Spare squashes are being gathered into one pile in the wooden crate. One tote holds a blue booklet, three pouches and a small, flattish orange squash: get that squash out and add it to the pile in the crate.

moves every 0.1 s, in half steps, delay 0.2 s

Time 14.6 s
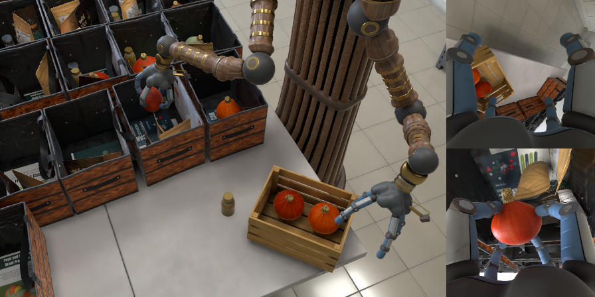C552 R429875609468594492449476417093t500437678i553501677m499549676r440503678e535782558 L617846439456584469513471405195t500610679i610500679m500390679r390500679e675833551

hold
hold
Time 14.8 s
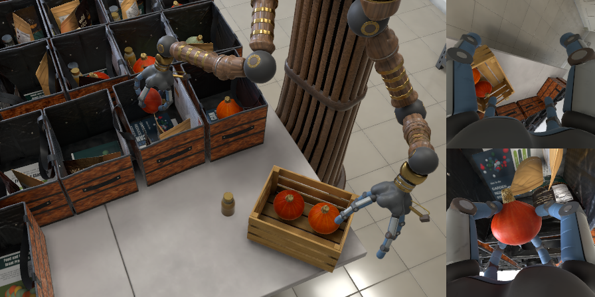C552 R429874607467594490448473419093t500437678i553501677m499549676r440503678e535781557 L617846439456584469513471405195t500610679i610500679m500390679r390500679e675833551

hold
Re507512505
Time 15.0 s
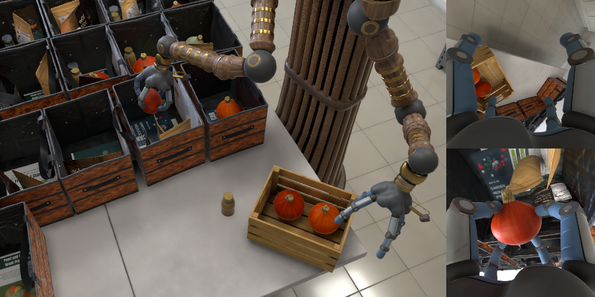C552 R429874606467594490448473419093t500436678i553501677m499548676r440502678e535781557 L617846439456584469513471405195t500610679i610500679m500390679r390500679e675833551

Rm503477491r541483484e521534513
Re529550522
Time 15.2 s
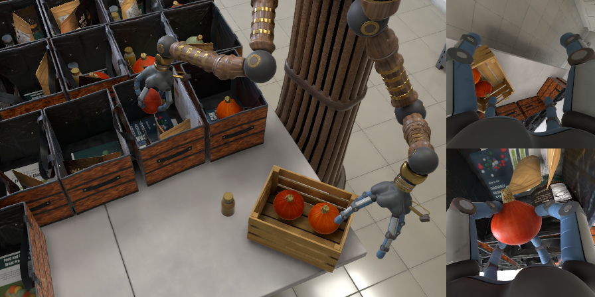C552 R429874606467594490448473419093t500436678i553501677m499548676r440502678e535782558 L617846439456584469513471405195t500610679i610500679m500390679r390500679e675833551

Re532556528
Ri464498486m504478492r541482484e529556530
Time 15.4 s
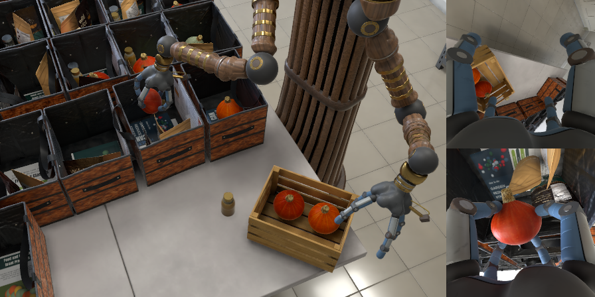C552 R429874606467594490448474419093t500436678i553501677m499548676r440502678e538788560 L617846439456584469513471405195t500610679i610500679m500390679r390500679e675833551

Re528556532
Re527554535
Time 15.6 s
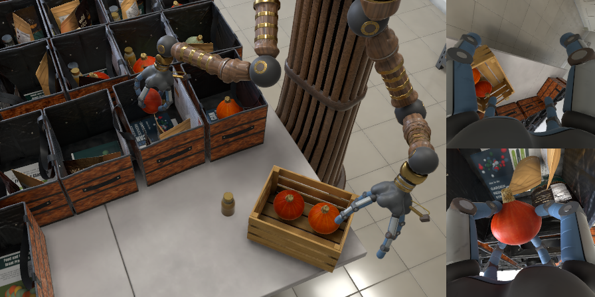C552 R429874606467594490448474419093t500436678i553501677m499548676r440502678e542794563 L617846439456584469513471405195t500610679i610500679m500390679r390500679e675833551

Re526552536
Re522552538
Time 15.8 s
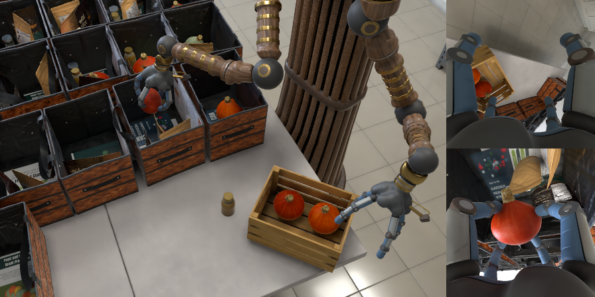C552 R429874606467594490448474419093t500436678i553501677m499548676r440502678e544800567 L617846439456584469513471405195t500610679i610500679m500390679r390500679e675833551

Rm504479493r541481484e521552541
Re518550543
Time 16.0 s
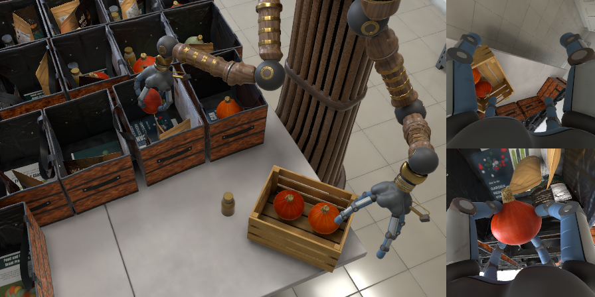C552 R429874607467594490448474419093t500436678i553501677m499548676r440502678e547806571 L617846439456584469513471405195t500610679i610500679m500390679r390500679e675833551

Re516550544
Re516548547
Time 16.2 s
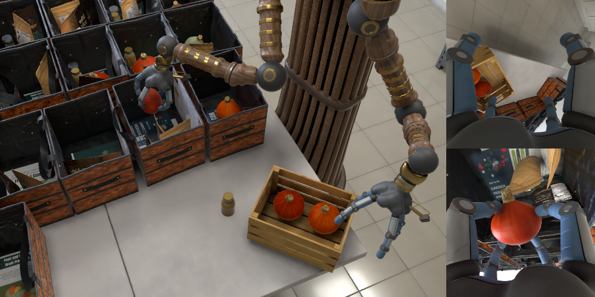C552 R429874607467594490448474419093t500436678i553501677m499548676r440502678e549812576 L617846439456584469513471405195t500610679i610500679m500390679r390500679e675833551

Rm505480493r540480484e512546549
Re510546550
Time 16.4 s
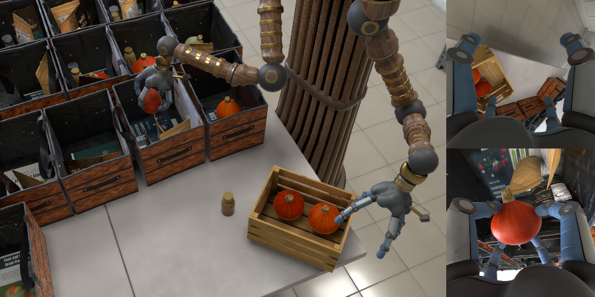C552 R429874607467594491448474419093t500436678i553501677m499548676r440502678e550817581 L617846439456584469513471405195t500610679i610500679m500390679r390500679e675833551

Re509544551
Re508542553
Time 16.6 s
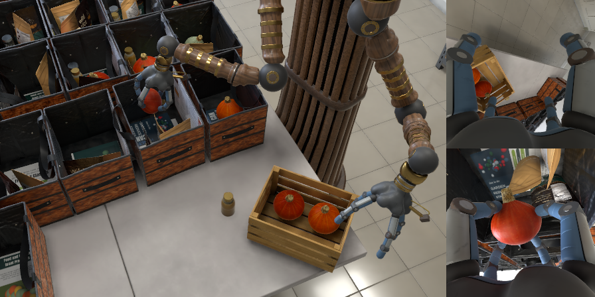C552 R429874607467594490448474419093t500436678i553501677m499548676r440502678e551822587 L617846439456584469513471405195t500610679i610500679m500390679r390500679e675833551

Re504540555
Ri464497486e502540555
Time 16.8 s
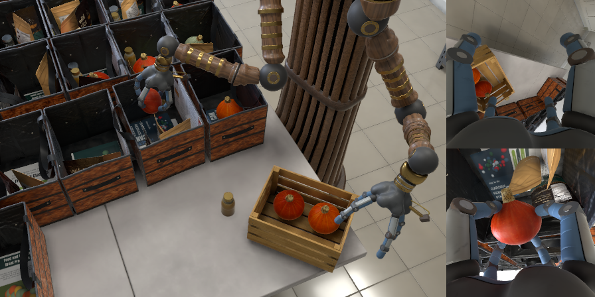C552 R429874607467594491448474419093t500436678i553501677m499548676r440502678e552824590 L617846439456584469513471405195t500610679i610500679m500390679r390500679e675833551

Re500538556
Re498534557
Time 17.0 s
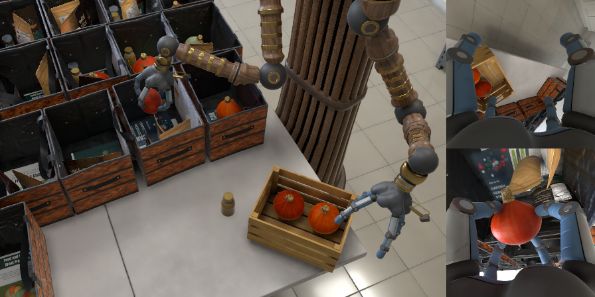C552 R429874607467594491448474419093t500436678i553501677m499548676r440502678e552829596 L617846439456584469513471405195t500610679i610500679m500390679r390500679e675832551

Re497532558
R502496499497502499500e499524542
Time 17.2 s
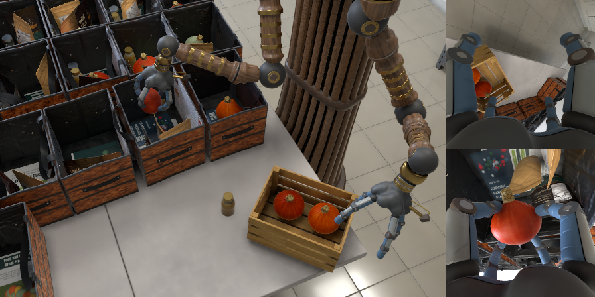C552 R429874606467594490448474419093t500436678i553501677m499548676r440502678e552835605 L617846439456584469513471405195t500610679i610500679m500390679r390500679e675833551

R504492491494504501500
R505484476489506504500
